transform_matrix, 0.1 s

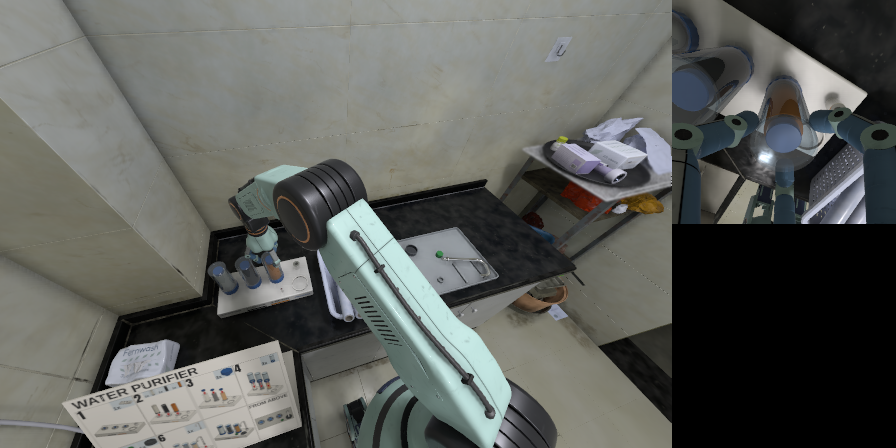R 528 293 174, 0 0 -100, -1 -100 0, 50, tips 0 -33 146, 29 16 146, -28 17 146. Base. Head -16 48. Camera 47 189 827, 65 -18 -74, -27 -96 0
matrix: 1.000 -0.006 0.000 0.528 -0.006 -1.000 -0.001 0.293 0.000 0.001 -1.000 0.174; gripper: 0.050; thumb: 0.000 -0.033 0.146; index: 0.029 0.016 0.146; middle: -0.028 0.017 0.146
base: 0.000 0.000 0.000
head: -0.274 0.832

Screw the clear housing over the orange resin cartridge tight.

matrix: 0.890 -0.455 -0.002 0.528 -0.455 -0.890 -0.001 0.293 -0.001 0.001 -1.000 0.175; gripper: 0.035; thumb: 0.000 -0.020 0.142; index: 0.012 0.007 0.139; middle: -0.011 0.005 0.139
